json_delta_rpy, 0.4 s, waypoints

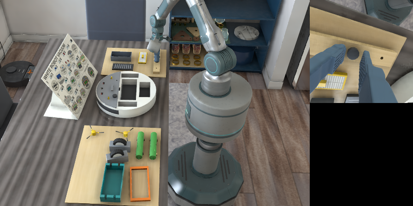R 333 -353 811, 0 21 -98, 2 98 21, 31. Base. Camera 337 1475 2103, 0 -74 -67, -100 -2 2

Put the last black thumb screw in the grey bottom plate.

{"arm": {"position": {"x": -0.6, "y": -2.8, "z": -15.7}, "rotation": {"roll": -0.1, "pitch": -0.1, "yaw": 0.3}, "grip": 0.30}, "base": {"forward": 0.0, "left": 0.1, "turn_left": 0.0}}
